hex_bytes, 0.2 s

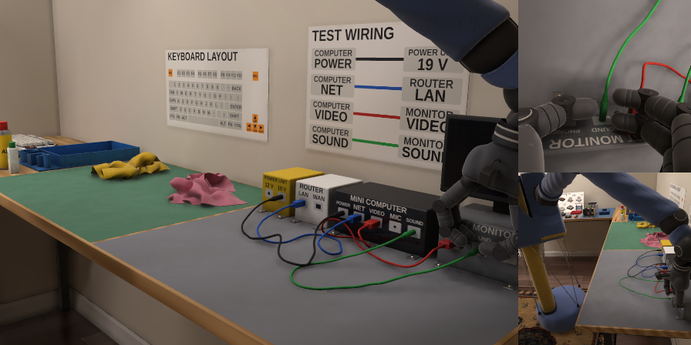R 348 292 829, -17 97 16, -70 -24 67, 15, tips 0 -19 159, 15 18 160, -15 19 160. Base. Camera 345, 0 20 98, 100 -1 0

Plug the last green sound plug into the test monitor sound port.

84488775381F7A67F9E7C800800800800800800800800800800800800
